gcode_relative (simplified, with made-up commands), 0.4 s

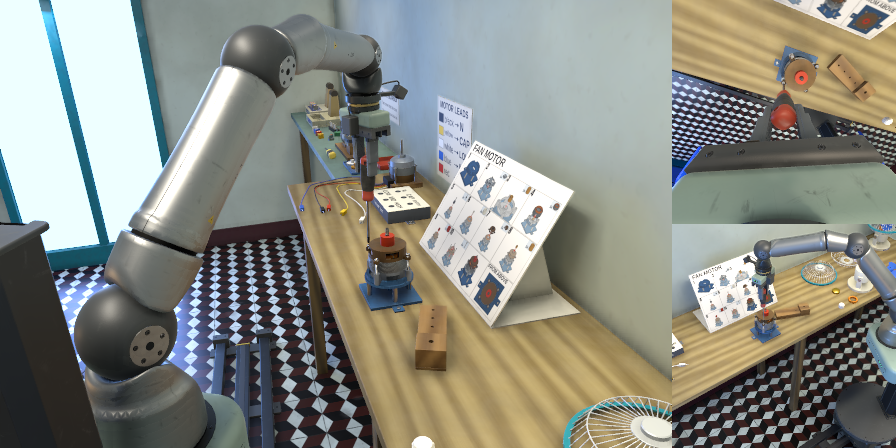R 629 -176 286, 0 0 -100, -67 -74 0, 31. Base. Camera -439 -409 610, 89 25 -38, 25 -97 -7

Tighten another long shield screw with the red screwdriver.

G91 G1 X0.1 Y-0.4 Z-7.4 A0.0 B0.0 C-18.9 S21.6
